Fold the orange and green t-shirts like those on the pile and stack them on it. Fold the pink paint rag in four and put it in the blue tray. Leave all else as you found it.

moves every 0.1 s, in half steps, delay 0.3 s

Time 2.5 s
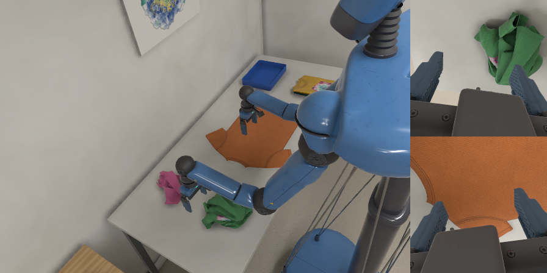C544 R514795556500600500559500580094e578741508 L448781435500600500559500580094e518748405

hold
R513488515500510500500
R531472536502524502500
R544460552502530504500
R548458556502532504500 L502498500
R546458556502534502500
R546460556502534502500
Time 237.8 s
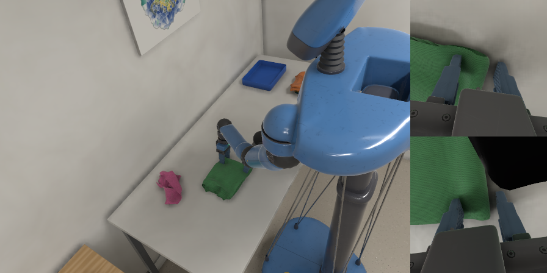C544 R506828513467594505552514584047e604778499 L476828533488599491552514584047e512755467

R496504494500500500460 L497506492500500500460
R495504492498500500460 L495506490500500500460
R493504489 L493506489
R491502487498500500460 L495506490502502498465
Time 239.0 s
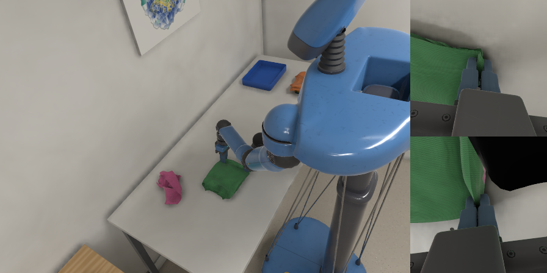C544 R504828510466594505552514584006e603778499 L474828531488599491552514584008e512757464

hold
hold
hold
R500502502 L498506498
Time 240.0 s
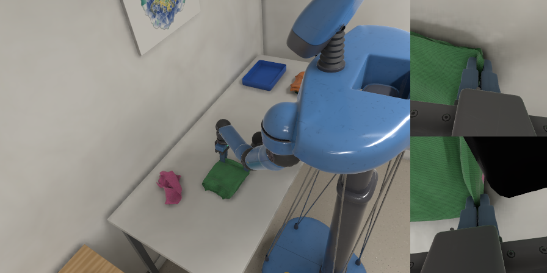C544 R504824511467594505552514584007e603773499 L474825531488599491552514584008e512752464

R500458500e500458500 L500460500e500458502
R500462500e500460500 L500462500e500458502
R500462500e500460500 L500460500e500458502
R500458500e500460500 L500460500e500458502
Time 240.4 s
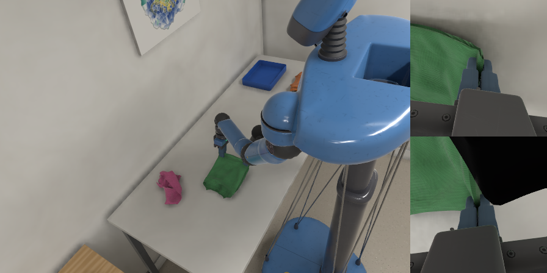C544 R504813511467594505552514584007e603764499 L474814531488599491552514584008e512743463

R500456498e500460500 L500458500e500458502
R500458498e500460500 L500458500e500458500
R502462500e500460500 L500460500e500458500
R500462500e500460500 L500462500e500458500
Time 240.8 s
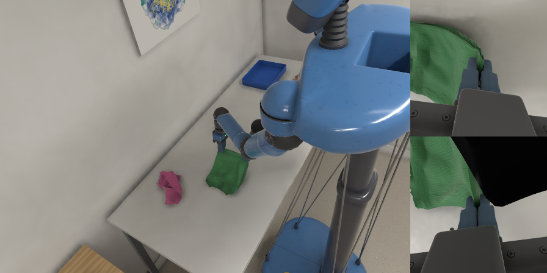C544 R504804511467594505552514584007e603755499 L474805531488599491552514584008e512734463

R500468500e500460500 L500468500e500458502
R500480500e502468500 L500480500e500466502
hold
hold
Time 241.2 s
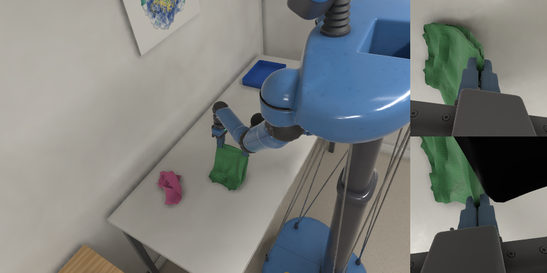C544 R504796511467594505552514584007e603746499 L474797531488599491552514584008e512725464

hold
hold
hold
R504478504510496499500 L498474496508494497500
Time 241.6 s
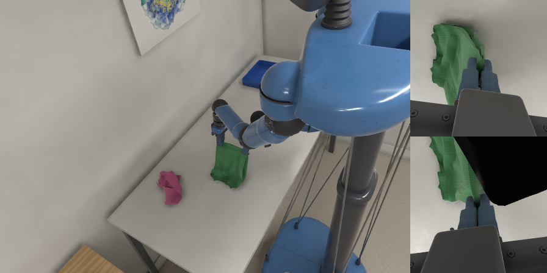C544 R504794511467594505552514584007e603744499 L474795531488599491552514584008e512723464

R507456509522490498500 L495450492519488493500
R505444508524486500500 L493442487520486496500
R501440510520486506500 L493438489516486501500
R499434514515484511500 L491432491514484507500
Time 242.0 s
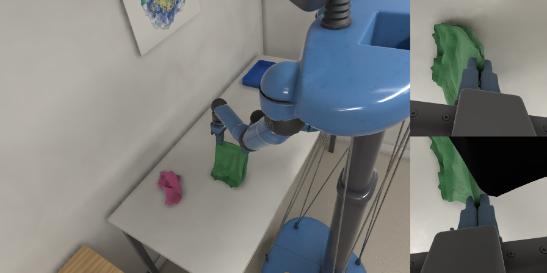C544 R505790512467594511549507587007e603744500 L473790530491600497549507587008e512726459

R499432518511482515500 L488432495511480511500
R496440520509478515500 L486442495507478511500
R494450520509476511500 L486450493506476506500
R492460519510476507500 L485460489508474505500
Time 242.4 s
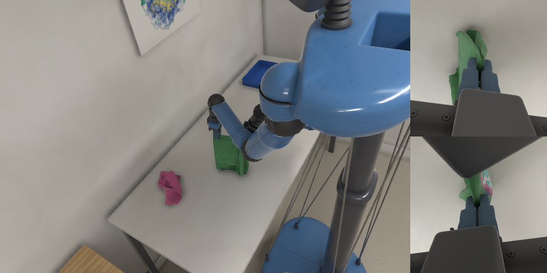C544 R505775515459589518538499593007e606744499 L471775528486599507537498593008e514731453

R489466519508474505500 L483466487508474503500
R488468521508472503500 L483470487506472502500
R490470521508472503500 L483470489508472501500
R488476521508472503500 L485476489508472501500
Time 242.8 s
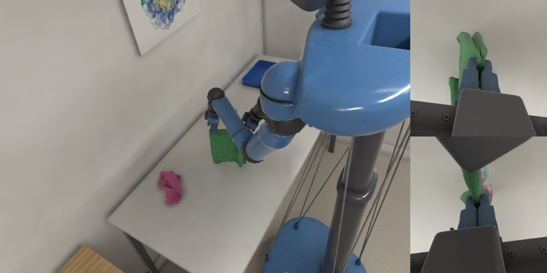C544 R503766519450585515520495598006e606744498 L468766526481598509520494598008e514731452

R486482523510474501500 L489482489508472499500
R484488525510474497500 L489488489508474499500
R482490525510474497500 L489492489508474497500
R482492523510474497500 L489494489510472497500
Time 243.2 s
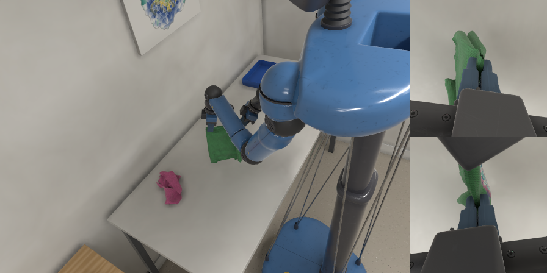C544 R500761524447584509499488599006e601744498 L465761523479597511498488599008e513731451

R480492523510472497500 L489494491510472497500
R482492523510472497500 L491492491510472497500
R482492525510474497500 L491490491510474497500
R482492525510474497500 L491492489510474497500
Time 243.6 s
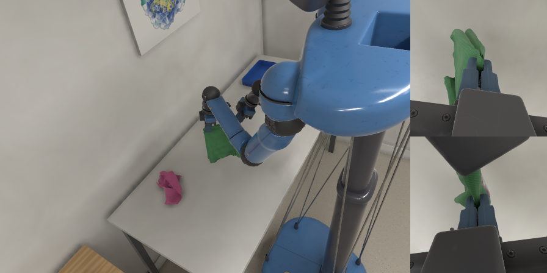C544 R496759530448585504478481596006e593745500 L462759521479597514478482596008e512732449

R482492525510474497500 L491494491510472497500
R476494522510474495500 L490496493510472497500
R472498522512474495500 L490498495510474495500
R470498524512476497500 L490498495512476495500
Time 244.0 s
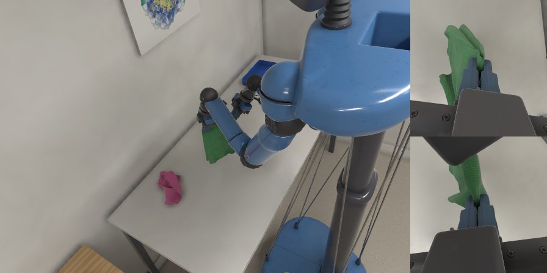C544 R492758535449586500459475588006e585744504 L460758519478596517458475587008e512733447

R468498524512476497500 L490498497514476497500
R468498522512476497500 L492500497514474497500
R468500522514476497500 L492500497514474495500
R468498522514474497500 L492498497514476495500
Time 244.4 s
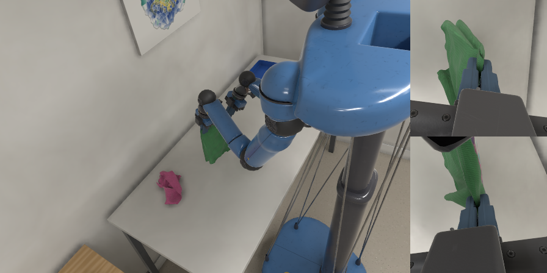C544 R485757541452588499442469575006e576743509 L458757518478595522442469575008e511734445

R468498522512474497500 L492498497512476497500
R468498524512476497500 L492500499512474497500
R470498522512478497500 L492500499512476495500
R483498513508486499500 L494498498508486497500
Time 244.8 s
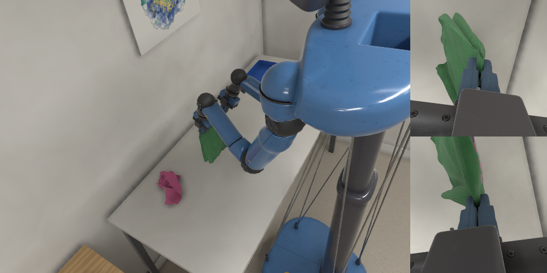C544 R478757545455589498428465559006e568740513 L456757518476593527428464559008e512735442

R496500504
hold
hold
hold
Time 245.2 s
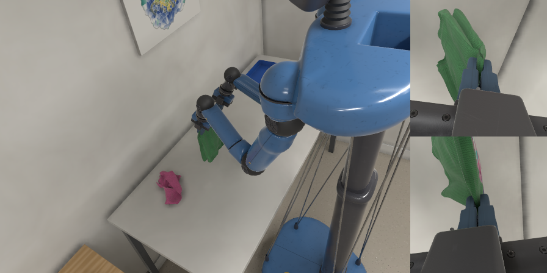C544 R474757549456590499421463549006e563739516 L455757518475592530421463549008e512736441

hold
L500500500
hold
hold
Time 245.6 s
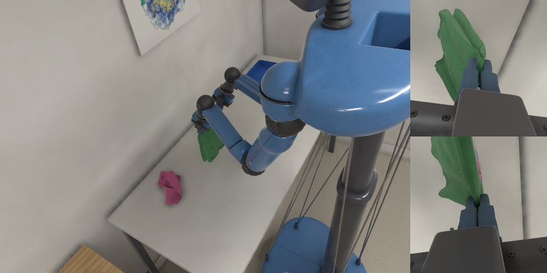C544 R474757549456590499421462549006e564739516 L455757518475592530421463549008e512736441

hold
hold
hold
hold
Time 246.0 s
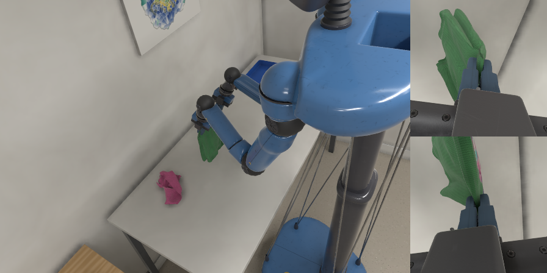C544 R474757549456590499421462549006e564739516 L455757518475592530421463549008e512736441

hold
hold
hold
hold
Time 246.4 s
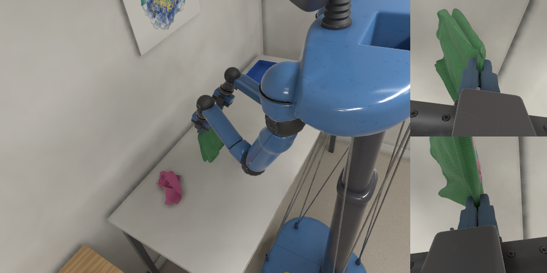C544 R474757549456590499421462549006e564739516 L455757518475592530421463549008e512736441

hold
hold
hold
hold
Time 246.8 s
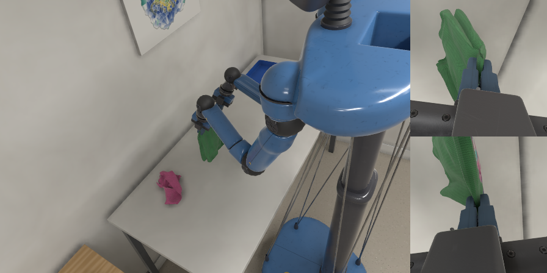C544 R474757549456590499421462549006e564739516 L455757518475592530421463549008e512736441

hold
hold
hold
B500497500
